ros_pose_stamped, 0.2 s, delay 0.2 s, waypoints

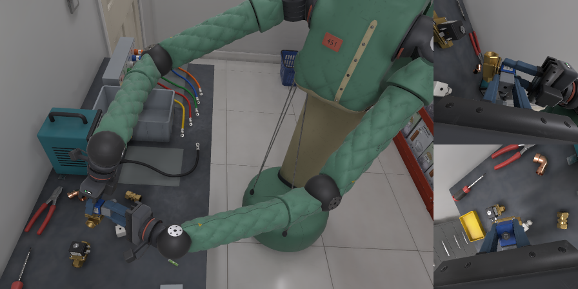R 976 -302 165, 35 -10 -93, -86 -44 -28, 30. L 956 -257 165, 21 -98 -6, -25 -11 96, 27. Camera 1147 204 940, -56 -38 -74, -62 78 7
right_pose: {position: {x: 0.9764, y: -0.3016, z: 0.1651}, orientation: {x: -0.828, y: 0.529, z: -0.179, w: 0.052}}
right_gripper: {position: 0.0298}
left_pose: {position: {x: 0.9563, y: -0.2574, z: 0.1647}, orientation: {x: 0.727, y: -0.022, z: 0.165, w: 0.666}}
left_gripper: {position: 0.0275}

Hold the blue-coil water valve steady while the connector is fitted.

right_pose: {position: {x: 0.9722, y: -0.2918, z: 0.1661}, orientation: {x: -0.832, y: 0.524, z: -0.174, w: 0.055}}
right_gripper: {position: 0.0197}
left_pose: {position: {x: 0.9573, y: -0.2602, z: 0.1653}, orientation: {x: 0.726, y: -0.021, z: 0.160, w: 0.668}}
left_gripper: {position: 0.0001}
